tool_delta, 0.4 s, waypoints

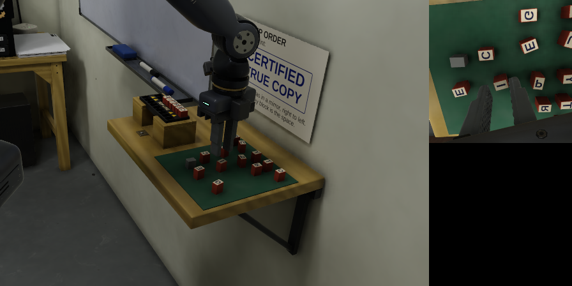R 54 420 781, -1 100 0, 72 0 69, 23. Base. Camera 1304, 4 47 88, 100 -9 0

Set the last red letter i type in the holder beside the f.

R498499529499499499500 B500500500
